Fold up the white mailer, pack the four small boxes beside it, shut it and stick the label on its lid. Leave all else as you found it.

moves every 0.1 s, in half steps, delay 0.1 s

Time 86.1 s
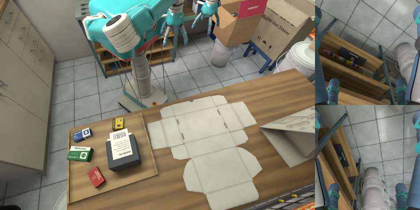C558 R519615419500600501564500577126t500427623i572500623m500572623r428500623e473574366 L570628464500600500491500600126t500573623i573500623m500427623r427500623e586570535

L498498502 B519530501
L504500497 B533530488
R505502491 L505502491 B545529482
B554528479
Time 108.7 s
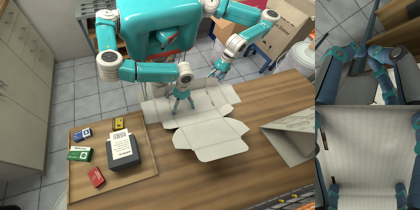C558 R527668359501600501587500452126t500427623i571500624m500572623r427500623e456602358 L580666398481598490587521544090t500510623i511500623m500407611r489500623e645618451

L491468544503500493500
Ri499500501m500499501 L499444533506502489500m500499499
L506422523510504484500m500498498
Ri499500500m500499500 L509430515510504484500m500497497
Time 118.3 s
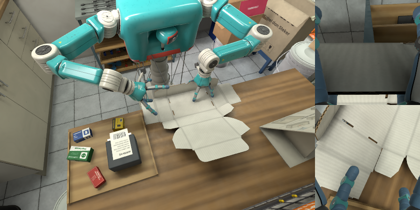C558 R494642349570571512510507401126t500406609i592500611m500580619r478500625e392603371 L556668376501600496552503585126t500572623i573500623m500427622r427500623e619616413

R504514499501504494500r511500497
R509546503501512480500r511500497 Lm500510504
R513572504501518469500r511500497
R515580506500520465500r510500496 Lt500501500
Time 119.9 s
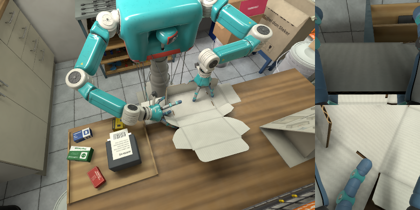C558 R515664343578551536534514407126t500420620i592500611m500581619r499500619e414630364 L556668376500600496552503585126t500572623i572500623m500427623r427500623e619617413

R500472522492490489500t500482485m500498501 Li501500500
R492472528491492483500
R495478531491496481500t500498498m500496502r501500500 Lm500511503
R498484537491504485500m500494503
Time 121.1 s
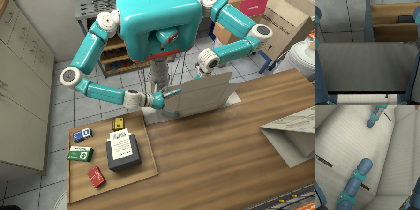C558 R518658353587544522524501403126t500408611i592500611m500580620r499500619e405631368 L556668376500600496552503585126t500573623i573500623m500427623r427500623e619617413

Rt500510507m500501499 Lr513500505
Rt500497498m500501499r490500504 Lt500499500
Rt500488490r493500501
Rr493500500
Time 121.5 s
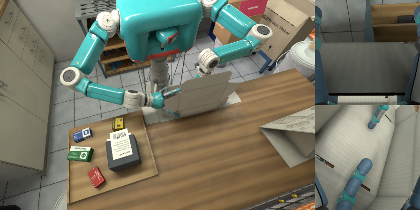C558 R517658354587544523525501403126t500410613i592500611m500583618r496500620e405631368 L556668376501600496552503585126t500573623i573500624m500427623r427500623e619617413

Rm500496503r493500500 Li500500499r513500504
Rt500500499m500493505r492500501 Lm500511504
Rt500503502r491500502
Rt500503503m500490506r490500502
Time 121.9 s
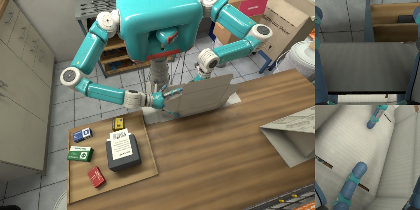C558 R518658353587544522524500403126t500402606i592500611m500584617r489500620e405631368 L556668376501600496552503585126t500573623i572500623m500427623r427500623e619617413

Rm500487507r490500502 Li501500500
Rm500489506r490500502 Lt500500501
Rm500493503r490500501
Rt500501501m500500499r490500501
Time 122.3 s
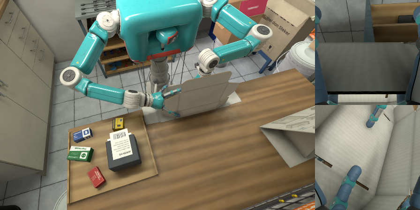C558 R518658353587544521524500403126t500404608i592500611m500580620r478500623e405630368 L556668376501600496552503585126t500573623i573500623m500427623r427500623e619617413

Rm500505496r490500500
Rm500505496r489500500
Rt500502502m500502498r491500500 Lt500499500
Rm500497502 Lr513500503
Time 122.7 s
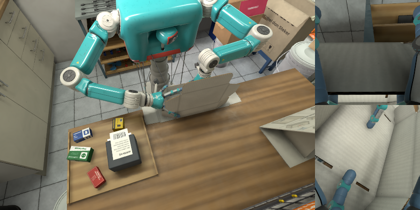C558 R518658354587544522524500403126t500405609i592500611m500585616r466500623e405631368 L556668376501600496552503585126t500573624i573500623m500427623r427500623e619617413

Rt500507505m500492505 Li499500500
Rt500515510 Lt500500499
Li499500501
Rt500508505m501492504 Lr513500504
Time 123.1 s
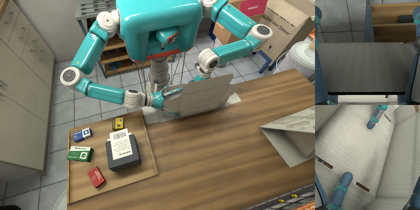C558 R518658354587544522524501403126t500411614i592500611m500584617r461500623e405631368 L556668376500600496552504585126t500572623i572500623m500427623r427500623e619617413

Rm501491505
Rt500503502m501492504
Rm501493504
Lr513500505
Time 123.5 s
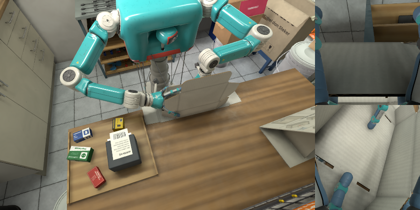C558 R517658354587544522525501403126t500415616i592500611m500581619r460500623e405631368 L556668376500600496552504585126t500572623i572500624m500427623r427500623e619617413

hold
hold
R504506499
R506510497 Li501500499
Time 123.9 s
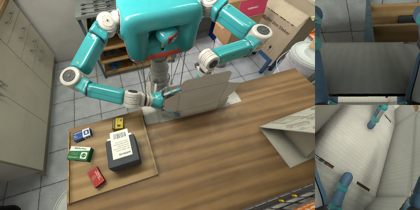C558 R517658354587544522524500403126t500414616i592500611m500581619r460500623e405631368 L556668376500600496552503585126t500572623i572500624m500428623r427500623e619617413

R505512495
R505514495 Lr512500504
R503512495r497500500 Lm500510504
R504510497500500500500m500496502r494500500
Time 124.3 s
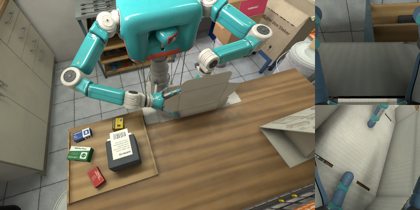C558 R518659353587544522525500403126t500414616i592500611m500579620r463500623e405631368 L556668376501600496552503585126t500572623i573500623m500428623r428500623e619617413

Rr490500500
Rr486500500
Rr485500500 L503518504m500510503
Rt500505503r484500500 L501508506
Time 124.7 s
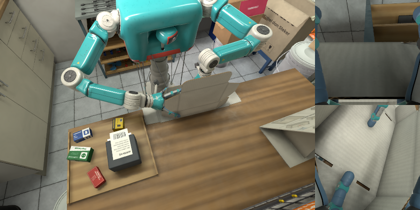C558 R518659353587544522525500403126t500414616i592500611m500579620r464500623e405631368 L556668376500600496552503585126t500572623i573500623m500428624r428500623e619617413

L500496510
L500486514
L500472514r508500502
L503440508m500502500r502500500
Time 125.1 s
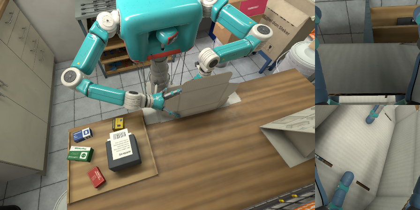C558 R518659353587544522525500403126t500414616i592500611m500579620r463500623e405631368 L556667378500600499552501585125t500572623i573500623m500433625r435500626e619616413

L511414502m500494497r492500497
R500510500 L522408500500502498500m500491497r490500496
L536424496499506496500r491500497
L560452486498512490500
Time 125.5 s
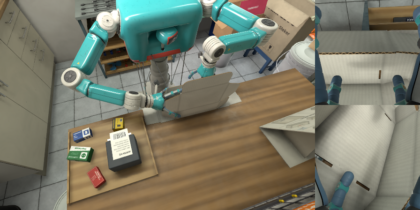C558 R518659353587544522525500403126t500414616i592500611m500579620r463500623e405631368 L559649379501600499553500585126t500572623i573500623m500430624r431500624e622605414

L583480478495520485500
L597492476493524483500
L599494475493524481500
L597494474495524481500e535480539
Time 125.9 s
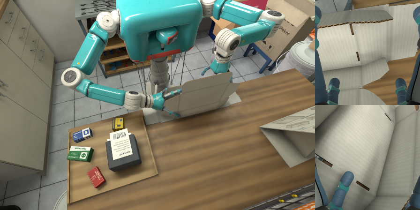C558 R518659353587544522525500403126t500414616i592500611m500579620r463500623e405631368 L578644375511599495565497576126t500573623i573500623m500428623r428500623e629602422

L595494474495526483500
L597492474493526483500
L597494476493524481500
L597494476493524481500
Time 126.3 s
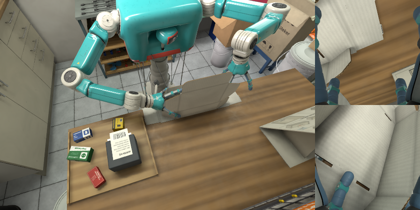C558 R518659353587544522525500403126t500414616i592500611m500579620r463500623e405631368 L599643369523596487577490563126t500573623i573500623m500428623r428500623e636598430

L589494477493524483500
L557496486496514488500
hold
L500498498
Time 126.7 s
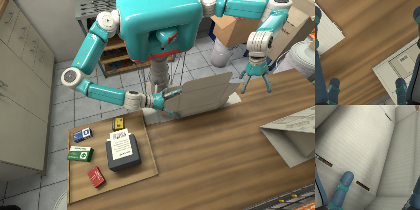C558 R518659353587544522525500403126t500414616i592500611m500579620r463500623e405631368 L614642366531593480583484553126t500573623i573500623m500428623r428500623e639598436

L498498498500500500500
hold
L500498500t500496501i499500500m500493497r501500500
Lt500487504i491500503m500485492r511500503
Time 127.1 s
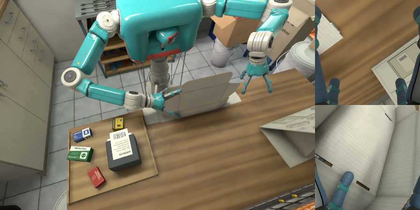C558 R518659353587544522525500403126t500414616i592500611m500579620r463500623e405631368 L614642366531593480583484553126t500572623i573500623m500427623r428500623e639598435

Lt500474506i483500505m500485492r517500505
Lt500474505i483500504m500486491r517500504
Lt500473502i483500503m500488491r517500503
Lt500473499i483500502m500490492r517500502
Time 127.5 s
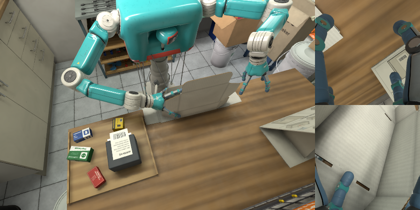C558 R518659353587544522525500403126t500414616i592500611m500579620r463500623e405631368 L614642366531593480583484553121t500546629i557500627m500411614r444500627e639598435

Lt500474497i483500501m500492493r517500501
Lt500476494i483500500r517500500
Li483500499r517500499
Lt500492497i484500498r517500497
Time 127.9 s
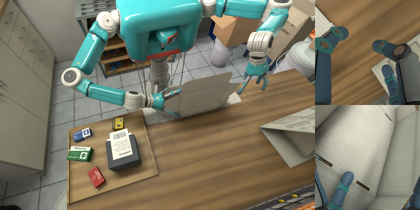C558 R518659353587544522525500403126t500414616i592500611m500579620r463500623e405631368 L614642366531593480583484553097t500512624i535500628m500402607r466500629e639598435

Li485500498r516500497
Li486500497r514500497
Li487500497r512500497
L502504498i488500497r510500497
